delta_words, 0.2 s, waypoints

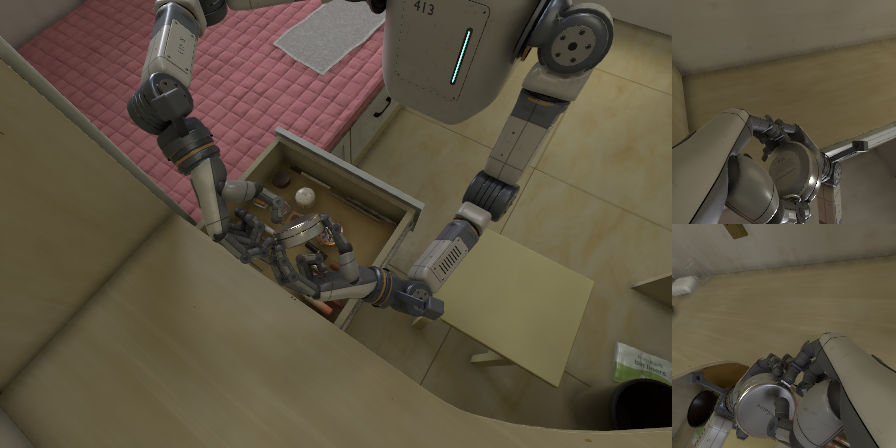R -103 426 182, 85 52 -14, -33 29 -90, 8, tips 17 31 107, 17 65 109, 6 43 74, -10 40 66, -21 39 60. L -71 439 178, -46 -59 67, 79 8 61, 65, tips 15 -7 124, 23 -86 126, 5 -87 125, -10 -43 55, -22 -42 51. Camera 1398, -5 91 41, 100 6 0

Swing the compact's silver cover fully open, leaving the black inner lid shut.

R right 1 away 1 tipaway 0 close 3t500500499i501494498m500500500r500500499l500500500 L near 2 tipaway 0 close 15t503460493i498520498m500520496r500500500l500500500
